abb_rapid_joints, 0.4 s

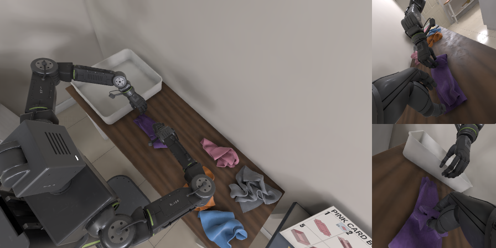R joints 75 23 -99 99 64 -42 15, 461 64 841, 0 0 -100, 36 93 0, 3, tips 13 31 104, 17 45 106, 3 48 105, -11 42 103, -23 42 92. L joints 83 66 -100 104 116 -48 -57, 465 225 889, 0 -3 -100, -20 98 -3, 40, tips 13 -13 105, 17 -65 105, 3 -66 105, -10 -66 102, -23 -68 92. Torso joints 710. Base. Camera 180 -265 1828, 40 24 -89, 69 -71 13
T_ROB_R: MoveAbsJ [75.1,22.9,-99.3,99.0,64.2,-41.6,15.3], vmax, fine, tool0;
T_ROB_R: g_MoveTo 2.6;
T_ROB_R: Set_thumb [13.0,31.1,104.0];
T_ROB_R: Set_index [16.9,45.1,105.6];
T_ROB_R: Set_middle [3.3,47.7,104.7];
T_ROB_R: Set_ring [-10.7,41.7,102.6];
T_ROB_R: Set_little [-23.4,42.4,91.6];
T_ROB_L: MoveAbsJ [82.9,66.1,-100.3,103.6,115.9,-47.9,-56.6], vmax, fine, tool0;
T_ROB_L: g_MoveTo 40.3;
T_ROB_L: Set_thumb [12.6,-12.9,104.6];
T_ROB_L: Set_index [17.5,-65.4,105.4];
T_ROB_L: Set_middle [3.3,-66.3,105.2];
T_ROB_L: Set_ring [-10.2,-66.1,102.3];
T_ROB_L: Set_little [-23.4,-68.4,91.7];
Set_torso [709.7];
Set_base [0.0,0.0,0.0];

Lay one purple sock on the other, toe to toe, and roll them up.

T_ROB_R: MoveAbsJ [74.2,22.0,-99.5,97.8,63.4,-40.9,15.2], vmax, fine, tool0;
T_ROB_R: g_MoveTo 0.0;
T_ROB_R: Set_thumb [13.9,45.1,98.8];
T_ROB_R: Set_index [16.6,36.6,102.3];
T_ROB_R: Set_middle [3.1,45.3,103.5];
T_ROB_R: Set_ring [-10.5,41.8,102.1];
T_ROB_R: Set_little [-23.3,42.3,91.6];
T_ROB_L: MoveAbsJ [82.2,65.7,-99.6,102.6,117.3,-49.0,-60.0], vmax, fine, tool0;
T_ROB_L: g_MoveTo 40.1;
T_ROB_L: Set_thumb [12.5,-13.1,104.6];
T_ROB_L: Set_index [17.5,-65.5,105.4];
T_ROB_L: Set_middle [3.3,-66.5,105.2];
T_ROB_L: Set_ring [-10.2,-66.2,102.2];
T_ROB_L: Set_little [-23.3,-68.8,91.8];
Set_base [-0.2,-0.1,0.0];
